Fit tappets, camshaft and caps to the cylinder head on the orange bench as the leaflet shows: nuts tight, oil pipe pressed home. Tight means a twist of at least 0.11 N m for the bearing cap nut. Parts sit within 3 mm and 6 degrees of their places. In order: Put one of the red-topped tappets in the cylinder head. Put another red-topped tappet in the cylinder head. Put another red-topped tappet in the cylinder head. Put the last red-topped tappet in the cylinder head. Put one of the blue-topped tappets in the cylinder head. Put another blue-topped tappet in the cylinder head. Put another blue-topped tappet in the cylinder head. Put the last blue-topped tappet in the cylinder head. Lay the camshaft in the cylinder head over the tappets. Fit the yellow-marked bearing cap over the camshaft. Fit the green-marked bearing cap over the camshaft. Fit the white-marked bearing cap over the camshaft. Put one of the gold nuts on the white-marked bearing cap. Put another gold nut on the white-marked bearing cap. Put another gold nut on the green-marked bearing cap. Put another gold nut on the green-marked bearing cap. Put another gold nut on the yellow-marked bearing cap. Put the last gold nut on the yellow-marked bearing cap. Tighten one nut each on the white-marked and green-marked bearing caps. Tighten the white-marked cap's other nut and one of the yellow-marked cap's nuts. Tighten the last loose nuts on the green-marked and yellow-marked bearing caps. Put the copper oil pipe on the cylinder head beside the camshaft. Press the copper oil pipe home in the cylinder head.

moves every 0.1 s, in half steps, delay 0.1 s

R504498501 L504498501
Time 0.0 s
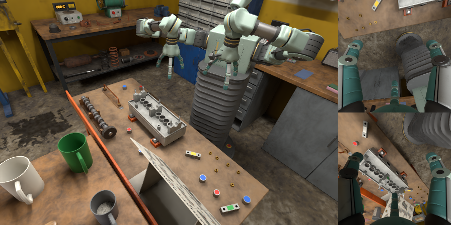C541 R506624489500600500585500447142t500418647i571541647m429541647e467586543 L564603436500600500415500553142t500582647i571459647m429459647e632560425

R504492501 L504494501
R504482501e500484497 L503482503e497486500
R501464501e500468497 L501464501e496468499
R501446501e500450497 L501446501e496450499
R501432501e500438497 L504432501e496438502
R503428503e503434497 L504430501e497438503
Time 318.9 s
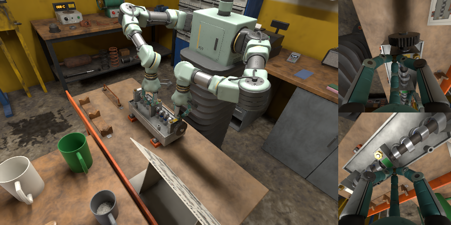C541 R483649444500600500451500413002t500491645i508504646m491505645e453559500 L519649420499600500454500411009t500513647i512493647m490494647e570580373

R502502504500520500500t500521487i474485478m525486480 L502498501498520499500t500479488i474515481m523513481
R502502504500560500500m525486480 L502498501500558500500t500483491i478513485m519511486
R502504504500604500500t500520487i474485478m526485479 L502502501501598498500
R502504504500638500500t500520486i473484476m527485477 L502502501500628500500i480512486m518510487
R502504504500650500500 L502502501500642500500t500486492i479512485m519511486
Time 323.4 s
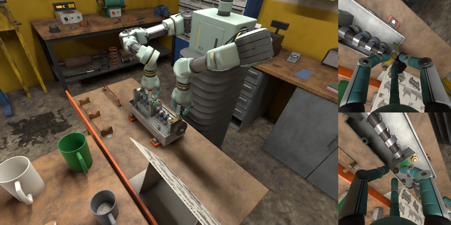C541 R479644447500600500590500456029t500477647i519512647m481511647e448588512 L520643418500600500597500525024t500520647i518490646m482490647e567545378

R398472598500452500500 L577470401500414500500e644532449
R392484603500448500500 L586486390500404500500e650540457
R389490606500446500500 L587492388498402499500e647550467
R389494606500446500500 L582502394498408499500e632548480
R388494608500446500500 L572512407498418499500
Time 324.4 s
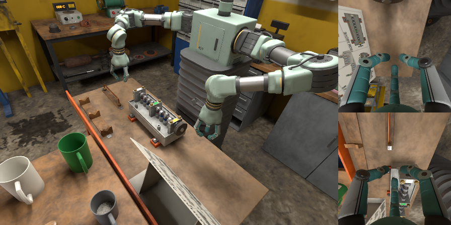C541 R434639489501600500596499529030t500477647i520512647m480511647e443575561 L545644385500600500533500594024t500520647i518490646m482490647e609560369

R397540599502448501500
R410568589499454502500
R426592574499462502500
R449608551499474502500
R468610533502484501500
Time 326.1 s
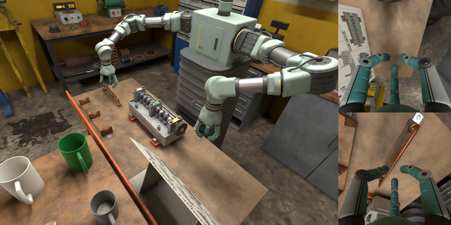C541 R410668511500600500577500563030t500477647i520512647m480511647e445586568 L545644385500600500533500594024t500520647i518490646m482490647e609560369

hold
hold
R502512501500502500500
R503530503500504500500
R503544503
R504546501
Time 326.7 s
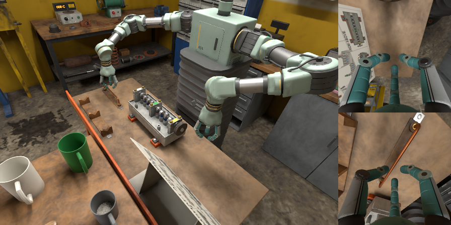C541 R410671511500600500578500562030t500477647i520512647m480511647e446589567 L545644385500600500533500594024t500520647i518490646m482490647e609560369

R503540500
R503532500
R502518501
hold
hold
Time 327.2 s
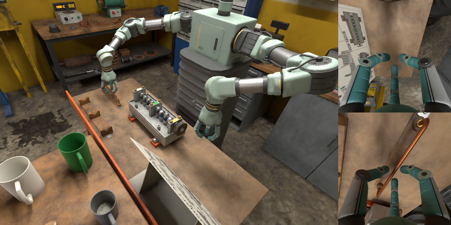C541 R411679511500600500578499562030t500477647i520512647m480511647e446592566 L545644385500600500533500594024t500520647i518490646m482490647e609560369

hold
Rt500504500i496497500m504498500
Rt500505500i495497500m505497500
Rt500505500i495497500
Rt500505500i495497500m505497500
Rt500505500i495497500m505497500
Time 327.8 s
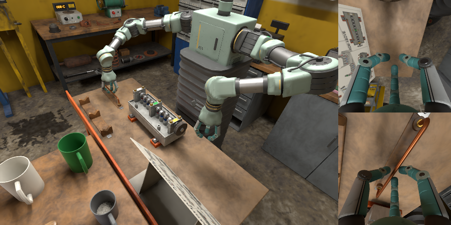C541 R411679511500600500578500562019t500482647i515509647m485509647e446592566 L545644385500600500533500594024t500520647i518490646m482490647e609560369

Rt500505500i495497500m505497500
Rt500505500i494497500m505497500
Rt500500499i494496499m505497499
Ri494496499m506496499
Rt500500499i494496499m506496499
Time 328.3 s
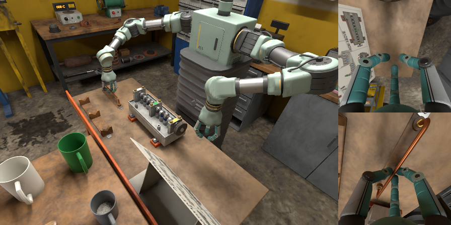C541 R411679511500600500578500562008t500485647i508506648m491506647e446592566 L545644385500600500533500594024t500520647i518490646m482490647e609560369

Ri498498499m502498499
Rt500513494i485490489m515491490
Rt500524486i472483475m527484476
Rt500531479i465480464m534480465
Rt500525482i467483466m533483467
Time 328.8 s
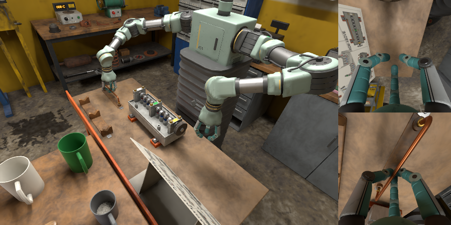C541 R411679511500600500578500562000t500491644i505500645m495501645e446592566 L545644385500600500533500594024t500520647i518490646m482490647e609560369

Rt500524483i467483467
Rt500497501i497500499m503501499
Rt500508495i483492488m517493489
Rt500519487i471485474m529486475
Rt500525483i466482466m534483467
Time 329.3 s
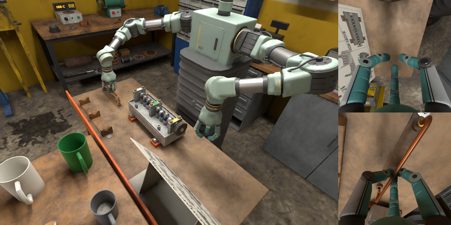C541 R411679511500600500578500562000t500490644i505501645m494501645e446592566 L545644385500600500533500594024t500520647i518490646m482490647e609560369

hold
R503484500
R503462500
R507428495
R516396487
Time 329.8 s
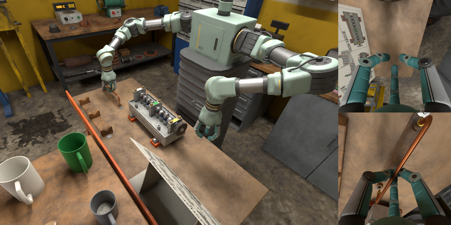C541 R411676510500600500578500562000t500492643i505500645m495501645e446590567 L545644385500600500533500594024t500520647i518490646m482490647e609560369

R533376468500502500500
R554374446
R577392423
R592416405
R604444393
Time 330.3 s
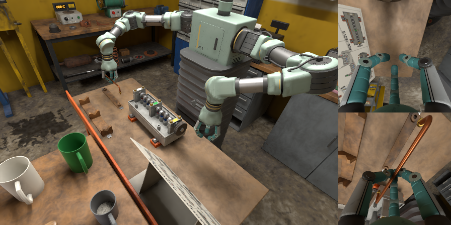C541 R420653501500600500579500561000t500492643i505500645m495501645e444579565 L545644385500600500533500594024t500520647i518490646m482490647e609560369

R607464386502500501500
R611480384
R612486382
R614488384
R614488384500502500500
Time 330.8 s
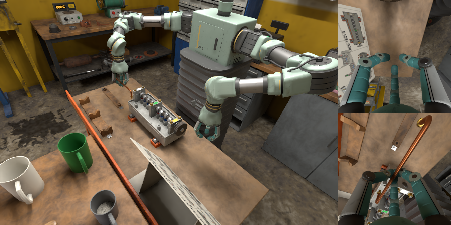C541 R442646476499600501579500561000t500492643i505500645m495501645e441579543 L545644385500600500533500594024t500520647i518490646m482490647e609560369

R613490385
R613492385
R609496387
R606500390
R591510406
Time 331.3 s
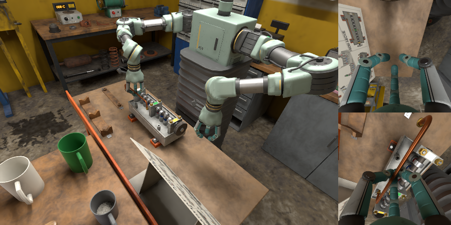C541 R465645452499600502580500560000t500492643i505500645m495501645e446581515 L545644385500600500533500594024t500520647i518490646m482490647e609560369

R568522431
R543532460
R518538484
R507532498
R502522504
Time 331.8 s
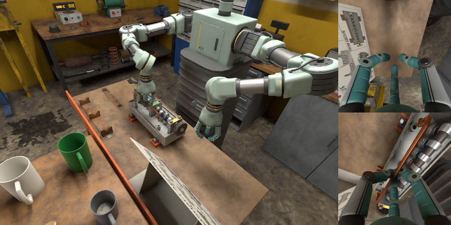C541 R477651439499600502580500560000t500492643i505500645m495501645e451586504 L545644385500600500533500594024t500520647i518490646m482490647e609560369

R500508503
hold
hold
hold
hold
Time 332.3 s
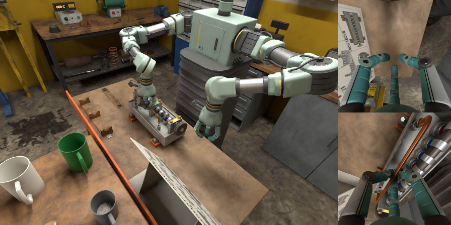C541 R477653439499600501580500561000t500492643i505500645m495501645e451587504 L545644385500600500533500594024t500520647i518490646m482490647e609560369

hold
hold
hold
R499498507
hold
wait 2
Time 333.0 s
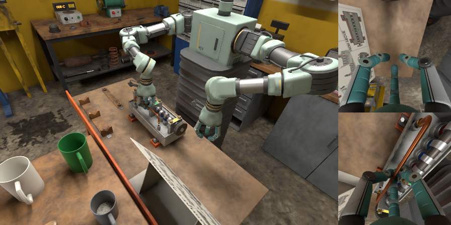C541 R477653440499600501580500560000t500492643i505500645m495501645e451587504 L545644385500600500533500594024t500520647i518490646m482490647e609560369

hold
R502502501502502501500
R504508501503502503500
R504512501503502503500
R503512503
R500512503
